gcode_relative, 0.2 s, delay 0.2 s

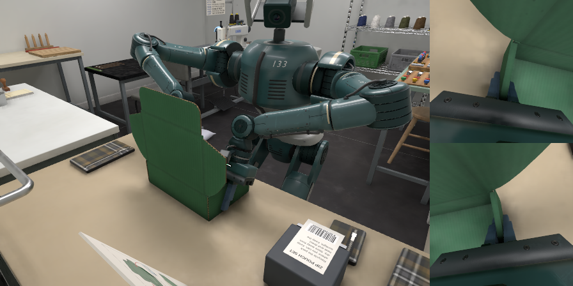R 482 -116 36, 46 -2 -89, -3 -100 1, 10. L 489 129 22, 45 0 -89, -4 -100 -1, 9. Base. Camera 929 487 501, -67 -58 -47, -65 76 -1

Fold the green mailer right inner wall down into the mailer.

T1 G91 G1 X-0.4 Y-0.4 Z-3.6 A0.0 B-0.2 C-0.1 S0.1
T2 G91 G1 X0.0 Y0.0 Z0.0 A0.0 B0.0 C0.0 S0.0
